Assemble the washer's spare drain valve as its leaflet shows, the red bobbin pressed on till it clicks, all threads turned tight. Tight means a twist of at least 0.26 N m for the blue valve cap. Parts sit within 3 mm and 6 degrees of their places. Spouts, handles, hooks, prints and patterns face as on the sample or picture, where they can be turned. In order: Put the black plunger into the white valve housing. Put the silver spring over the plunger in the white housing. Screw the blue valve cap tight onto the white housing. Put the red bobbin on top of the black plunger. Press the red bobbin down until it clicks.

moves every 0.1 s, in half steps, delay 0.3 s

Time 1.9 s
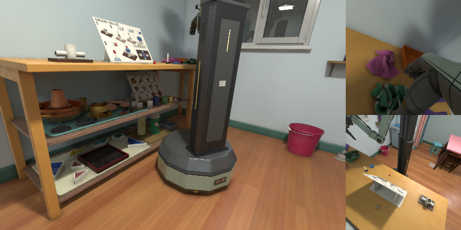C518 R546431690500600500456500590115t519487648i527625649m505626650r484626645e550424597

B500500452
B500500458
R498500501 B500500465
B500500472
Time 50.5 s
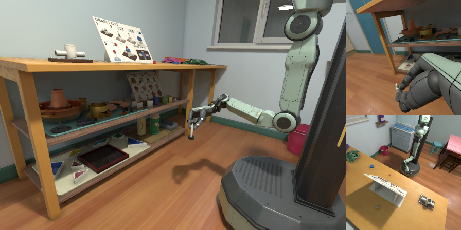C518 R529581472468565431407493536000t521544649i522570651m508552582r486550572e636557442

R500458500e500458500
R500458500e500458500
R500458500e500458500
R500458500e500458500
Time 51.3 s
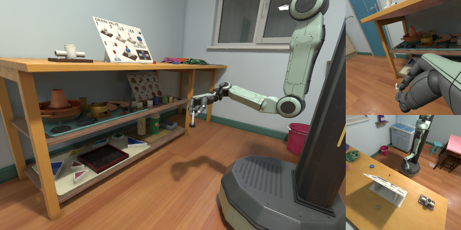C518 R529563472468565431407493536000t521544649i522570651m508552582r486550572e636539442

R500456500e500458500
R500458500e500458500
R500460500e500458500
R500458500e500458500
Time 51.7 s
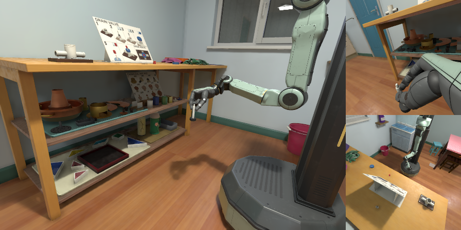C518 R529553472468565431407493536000t521544649i522570651m508552582r486550572e636529442

R500460500e500458500
R500466500e500458500
R500472500e500460500
R500478500e500472500
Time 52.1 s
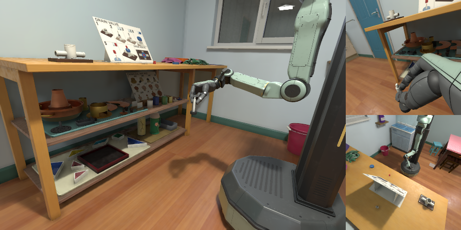C518 R529544472468565431407493536000t521544649i522570651m508552582r486550572e636520442

R500484500e500484500
R500490500e500494500
hold
hold
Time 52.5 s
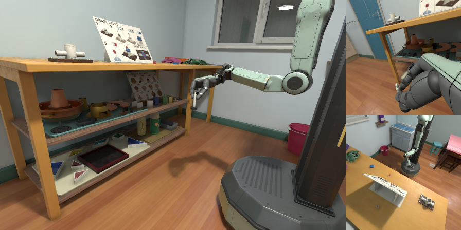C518 R529539472468565431407493536000t521544649i522570651m508552582r486550572e636512442

hold
R500496500
R500488500e500488500
R500480500e500478500
R500474500e500472500
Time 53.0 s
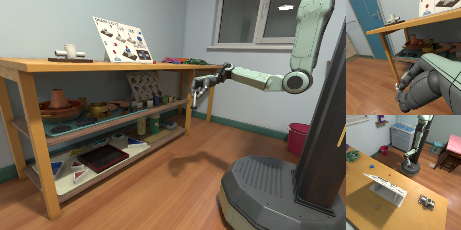C518 R529538472468565431407493536000t521544649i522570651m508552582r486550572e636511442

R500468500e500468500
R500460500e500462500
R500452500e500460500
R500450500e498460501
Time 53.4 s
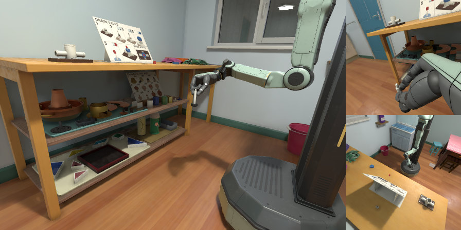C518 R529533471468565431407493536000t521544649i522570651m508552582r486550572e636507442

R500454500e498460501
R500458500e500460500
R500460500e500460500
R502460499e500460500
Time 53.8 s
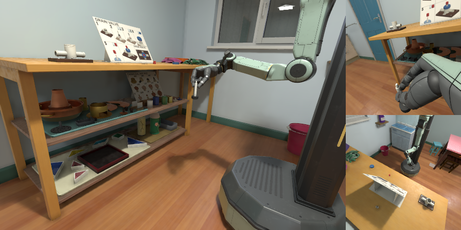C518 R529523472468565431407493537000t521544649i522570651m508552582r486550572e636499442

R502460499e500460500
R500462500e500460500
R500460500e498460501
R500460500e498460501
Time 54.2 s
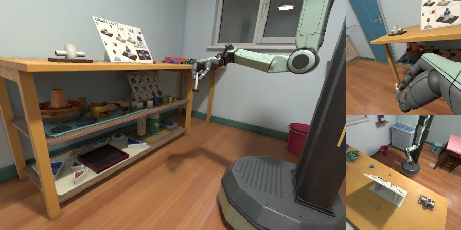C518 R530514471468565431407493536000t521544649i522570651m508552582r486550572e636490442

R500458500e498460501
R500458500e498460501
R500460500e498460501
R500462500e500460500
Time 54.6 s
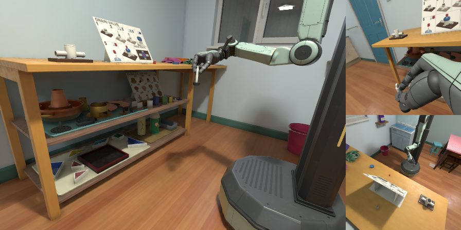C518 R530505471468565431407493536000t521544649i522570651m508552582r486550572e636481442

R500462500e500460500
R500458500e498460501
R500460500e498460501
R500462500e500460500
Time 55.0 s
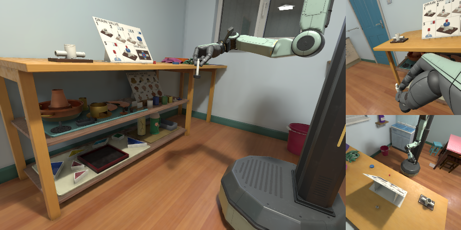C518 R529497471468565431407493536000t521544649i522570651m508552582r486550572e636472442

R500460500e500460500
R500460500e500460500
R500460500e498460501
R500458500e498460501
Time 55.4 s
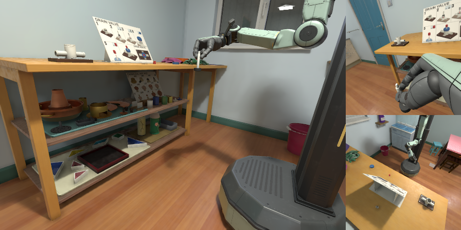C518 R529487471468565431407493536000t521544649i522570651m508552582r486550572e636463442

R500458500e500460500
R500460500e500460500
R500460500e500460500
R500460500e500460500
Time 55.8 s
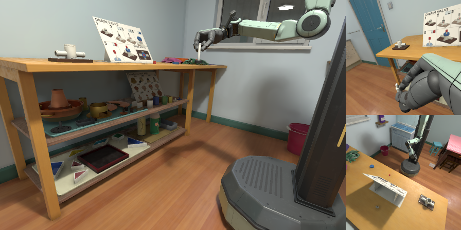C518 R529478472468565431407493536000t521544649i522570651m508552582r486550572e636455442

R500462500e500460500
R500462500e500460500
R500460500e500460500
R500462500e500460500
